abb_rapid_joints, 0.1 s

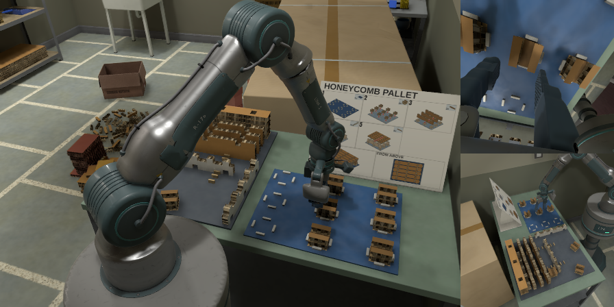R joints 90 46 104 0 29 -126, 32 -544 71, 0 -1 -100, -59 81 0, 64. Torso joints 251. Base. Camera -543 114 872, 69 -43 -58, -56 -83 -5
MoveAbsJ [89.7,46.5,104.2,-0.3,28.8,-125.6], vmax, fine, tool0;
g_MoveTo 63.7;
Set_torso [250.9];
Set_base [0.0,0.0,0.0];

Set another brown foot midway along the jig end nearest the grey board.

MoveAbsJ [85.5,43.4,109.7,-0.3,26.4,-125.3], vmax, fine, tool0;
g_MoveTo 66.7;
